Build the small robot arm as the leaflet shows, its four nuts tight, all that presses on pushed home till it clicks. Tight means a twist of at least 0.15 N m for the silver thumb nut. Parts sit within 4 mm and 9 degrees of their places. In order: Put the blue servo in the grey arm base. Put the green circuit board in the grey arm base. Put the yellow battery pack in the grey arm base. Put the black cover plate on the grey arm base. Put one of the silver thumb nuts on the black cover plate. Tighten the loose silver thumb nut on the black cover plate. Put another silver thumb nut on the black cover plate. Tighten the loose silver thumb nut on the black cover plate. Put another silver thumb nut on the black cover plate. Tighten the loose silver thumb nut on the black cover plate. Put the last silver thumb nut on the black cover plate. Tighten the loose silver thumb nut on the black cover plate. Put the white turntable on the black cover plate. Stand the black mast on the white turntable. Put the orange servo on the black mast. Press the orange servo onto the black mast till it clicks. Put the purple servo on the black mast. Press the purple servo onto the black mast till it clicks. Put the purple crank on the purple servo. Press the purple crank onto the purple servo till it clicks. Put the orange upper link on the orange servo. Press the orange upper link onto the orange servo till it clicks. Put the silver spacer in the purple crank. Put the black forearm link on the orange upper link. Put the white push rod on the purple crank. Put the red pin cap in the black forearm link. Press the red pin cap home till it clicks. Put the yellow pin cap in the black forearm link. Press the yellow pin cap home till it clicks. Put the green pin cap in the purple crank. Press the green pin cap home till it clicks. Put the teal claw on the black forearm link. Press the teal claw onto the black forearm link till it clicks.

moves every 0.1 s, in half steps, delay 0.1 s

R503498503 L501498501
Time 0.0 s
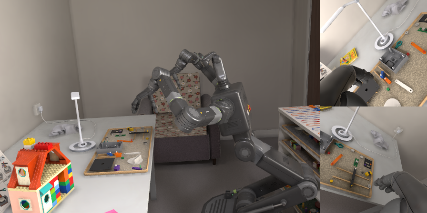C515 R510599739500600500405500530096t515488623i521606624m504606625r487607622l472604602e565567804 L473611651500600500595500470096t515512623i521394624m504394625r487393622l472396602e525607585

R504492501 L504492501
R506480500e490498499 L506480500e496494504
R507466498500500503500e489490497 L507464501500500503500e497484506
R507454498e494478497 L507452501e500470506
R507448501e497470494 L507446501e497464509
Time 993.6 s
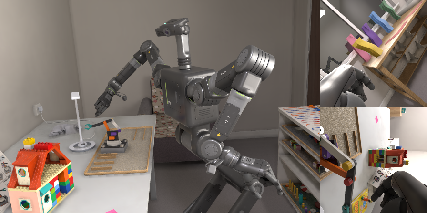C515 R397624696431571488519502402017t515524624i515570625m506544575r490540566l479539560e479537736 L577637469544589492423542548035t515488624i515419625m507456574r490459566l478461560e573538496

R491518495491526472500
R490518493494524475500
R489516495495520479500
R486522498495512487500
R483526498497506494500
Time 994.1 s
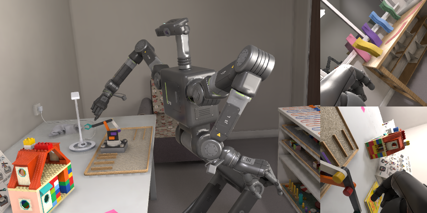C515 R396630695448585495497493400017t515524624i515570625m506544575r490540566l479539560e472536733 L577637469544589492423542548035t515488624i515419625m507456574r490459566l478461560e573538496

R487520499
hold
hold
hold
R496506499
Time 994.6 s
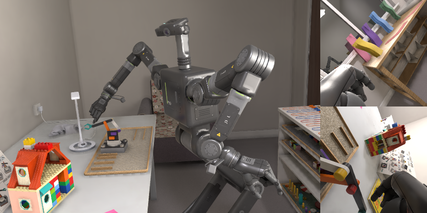C515 R394633695450586496494492401017t515524624i515570625m506544575r490540566l479539560e469539733 L577637469544589491423543548035t515488624i515419625m507456574r490459566l478461560e573538496

R493514499501500501500
R490518499
R490518499503500500500
R490516499
R491514497
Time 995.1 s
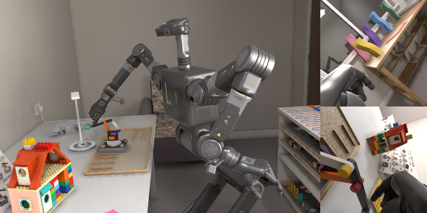C515 R392637694449586497494493400017t515524624i515570625m506544575r490540566l479539560e468542734 L577637469544589491423542548035t515488624i515419625m507456574r490459566l478461560e573538496

R491512497
R490512499
R493508499
hold
hold
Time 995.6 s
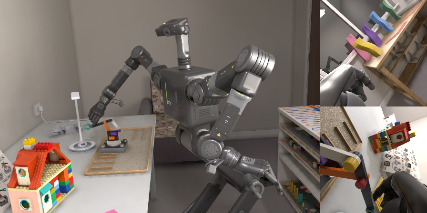C515 R391640694450586497494493400017t515524624i515570625m506544575r490540566l479539560e466545734 L577637469544589492423542548035t515488624i515419625m507456574r490459566l478461560e573538496

hold
R496500499499500501500
Rt500503500i500498500
Rt500506500i500496500
Ri500496500
Rt500505500i500495500
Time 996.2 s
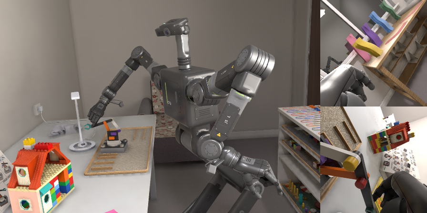C515 R390640694449586496494492400014t515527625i515568625m506544575r490540566l479539560e466545735 L577637469544589491423542548035t515488624i515419625m507456574r490459566l478461560e573538496

Rt500504500i500495500
Rt500504500i500495500
Rt500504500i501495500
Rt500505500i501495500
Rt500505500i501495500
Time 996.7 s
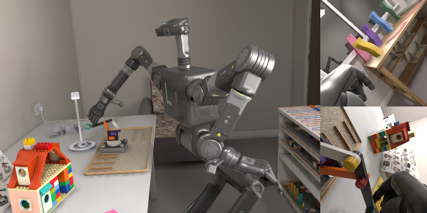C515 R390640694449586496494492400003t515534625i516561625m506544574r490540566l479539560e466545735 L577637469544589492423542548035t515488624i515419625m507456574r490459566l478461560e573538496

Rt500506498i500494498m500500499r500500499l500500499
Rt502524489i504476489m500500497r500500497l500500498
Rt506540477i509462476l501500497
Rt507546470i510457469m500500497r500500497
Rm500500497r500500497l501500497
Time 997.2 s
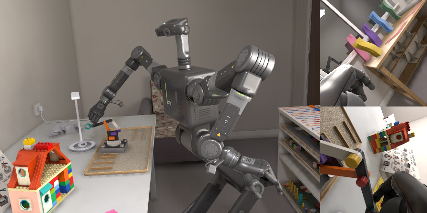C515 R390640694449586496494492400000t515537624i516558625m506544572r490540564l479539558e466545735 L577637469544589492423542548035t515488624i515419625m507456574r490459566l478461560e573538496

Rm500500497r500500497
Rt508541473i511455468m500500497r500500497l500500498
Rt508539474i511454467m500500497r500500497l500500498
hold
Rt508538475m500500497r500501497l500501498
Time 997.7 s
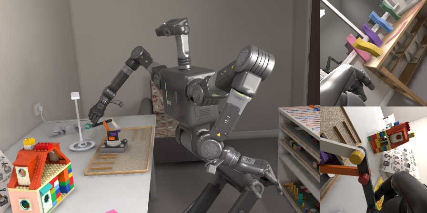C515 R390640694449586496494492400000t514541622i516561625m507544567r490540559l479539554e466545735 L577637469544589492423542548035t515488624i515419625m507456574r490459566l478461560e573538496

hold
Rm500500497l500501498
hold
Rt504521490i505473488m500500499
Rt499500500i500499500m500500501l500500501
Rt500499500i500501500m500500502
Ri500502500
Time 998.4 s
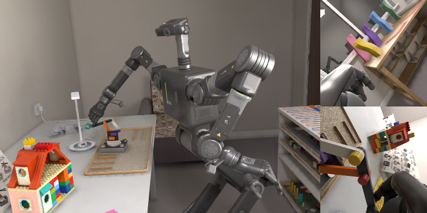C515 R390640694449586496494492400000t514539623i516561625m507544564r490541557l478541552e466545735 L577637469544589492423542548035t515488624i515419625m507456574r490459566l478461560e573538496

Rt500500499i500502499
Rt500499500i500502500
Rt501487500i500509500m500500502r500499502l501499502
Rt501486502i500509501m500501504r500499506l501498503
Ri500505500m499500506r500500504l501498503
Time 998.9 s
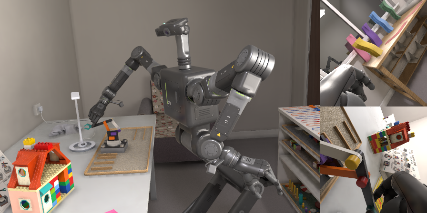C515 R390640694449586496494492400010t515531623i516569625m507544566r490540558l479540553e466545735 L577637469544589491423542548035t515488624i515419625m507456574r490459566l478461560e573538496

Ri499500500m499500506r500500503l500500504
Ri499497500m500499504r500500502
Ri500498500m500500502l500500503
Rm500500502r500500502l500500502
Rr500500502
Rm500500501
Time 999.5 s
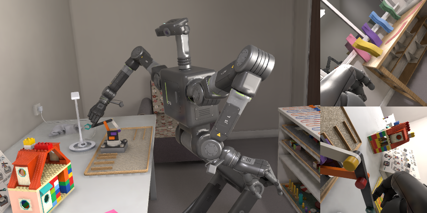C515 R390640694449586496494492400018t515524624i515570625m506543574r491540564l478539559e466545735 L577637469544589491423542548035t515488624i515419625m507456574r490459566l478461560e573538496

R499498499r499500502
R506488500
R513476501
R516468501
R516466501
R510458498
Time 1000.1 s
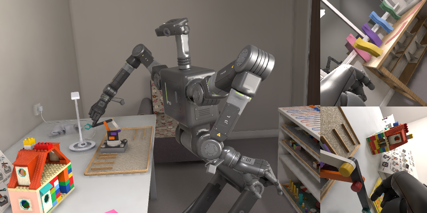C515 R393636694449586496494492400018t515524624i515570625m506543574r490540566l478539559e468541734 L577637469544589491423542548035t515488624i515419625m507456574r490459566l478461560e573538496

R501450499
R499444499
R497442500
R499442499
R499448499
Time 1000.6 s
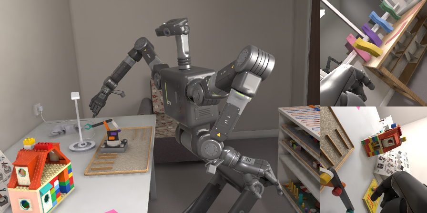C515 R394623695449586497494493400018t515524624i515570625m506543574r490540566l478539559e473531730 L577637469544589491423543548035t515488624i515419625m507456574r490459566l478461560e573538496

R499466499
hold
hold
hold
R497500500
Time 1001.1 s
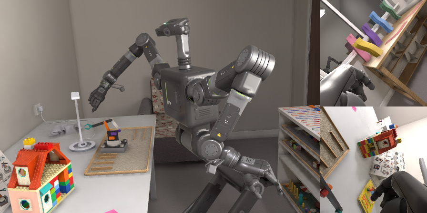C515 R394616694449586496494493400018t515524624i515570625m506543574r490540566l478539559e475526728 L577638469544589492423542548035t515488624i515419625m507456574r490459566l478461560e573538496

hold
R497500500
R496500502
hold
hold
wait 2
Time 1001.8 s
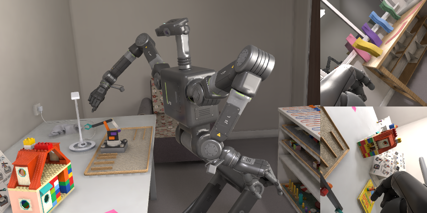C515 R394616695449586496494492400018t515524624i515570625m506543574r490540566l478539559e475526728 L577637469544589492423542548035t515488624i515419625m507456574r490459566l478461560e573538496

hold
hold
hold
hold
hold
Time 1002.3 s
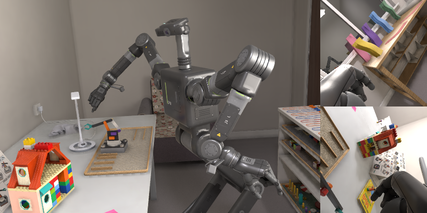C515 R394616695449586496494492400018t515524624i515570625m506543574r490540566l478539559e475526728 L577637469544589492423542548035t515488624i515419625m507456574r490459566l478461560e573538496

done
